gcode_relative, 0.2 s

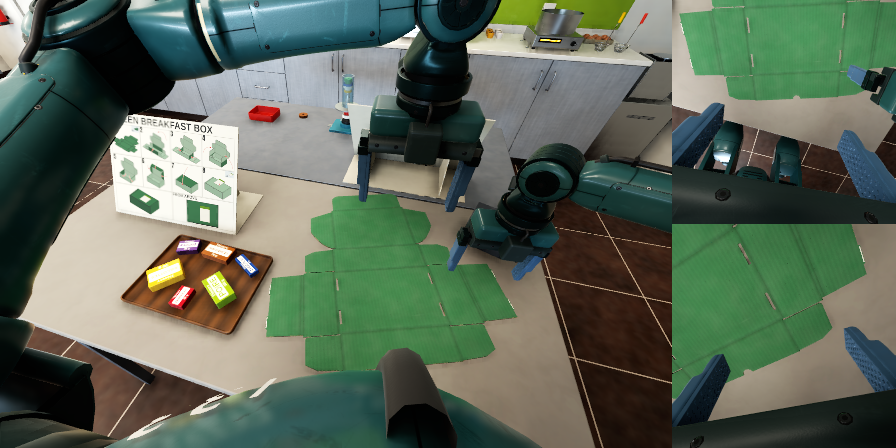R 460 -186 188, 1 2 -100, 4 -100 -2, 105. L 412 -15 366, 0 0 -100, 2 -100 1, 104. Base. Head 12 45. Camera 109 17 602, 69 15 -71, 21 -98 0

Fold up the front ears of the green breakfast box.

T1 G91 G1 X-14.2 Y-15.0 Z-47.3 A1.6 B0.2 C7.4 S74.0
T2 G91 G1 X-15.0 Y22.9 Z-44.6 A-0.4 B0.3 C2.5 S97.0
